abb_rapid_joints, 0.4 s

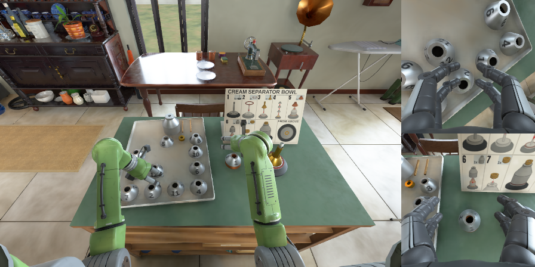R joints -5 -23 66 79 26 -93 120, 608 -163 148, 70 2 -72, 3 -100 1, 108, tips 18 -62 147, 18 62 146, -18 62 146, -18 -62 147. L joints 13 -35 86 61 72 -134 104, 468 193 82, 17 -35 -92, -52 -83 22, 30, tips 18 23 147, 18 -23 147, -18 -23 147, -18 23 147. Torso joints 743. Base. Camera 113 1 711, 70 0 -72, 0 -100 0
T_ROB_R: MoveAbsJ [-4.7,-23.4,66.3,79.2,25.6,-92.9,119.9], vmax, fine, tool0;
T_ROB_R: g_MoveTo 108.0;
T_ROB_R: Set_thumb [18.4,-61.8,146.9];
T_ROB_R: Set_index [18.4,62.2,146.3];
T_ROB_R: Set_middle [-18.4,62.0,146.4];
T_ROB_R: Set_ring [-18.4,-62.1,146.6];
T_ROB_L: MoveAbsJ [13.5,-34.9,85.6,61.5,72.5,-133.6,103.7], vmax, fine, tool0;
T_ROB_L: g_MoveTo 29.8;
T_ROB_L: Set_thumb [18.4,22.9,146.9];
T_ROB_L: Set_index [18.4,-22.9,146.7];
T_ROB_L: Set_middle [-18.4,-22.7,146.6];
T_ROB_L: Set_ring [-18.4,23.1,146.7];
Set_torso [743.1];
Set_base [0.0,0.0,0.0];

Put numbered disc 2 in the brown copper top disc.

T_ROB_R: MoveAbsJ [-4.4,-24.4,56.5,77.6,19.5,-76.7,113.9], vmax, fine, tool0;
T_ROB_R: g_MoveTo 107.8;
T_ROB_R: Set_thumb [18.4,-62.3,146.7];
T_ROB_R: Set_index [18.4,62.3,146.2];
T_ROB_R: Set_middle [-18.4,62.1,146.3];
T_ROB_R: Set_ring [-18.4,-61.7,146.3];
T_ROB_L: MoveAbsJ [18.5,-34.8,83.8,60.6,73.0,-133.8,99.2], vmax, fine, tool0;
T_ROB_L: g_MoveTo 30.0;
T_ROB_L: Set_thumb [18.4,23.0,146.9];
T_ROB_L: Set_index [18.4,-22.6,146.7];
T_ROB_L: Set_middle [-18.4,-22.8,146.8];
T_ROB_L: Set_ring [-18.4,23.4,146.6];
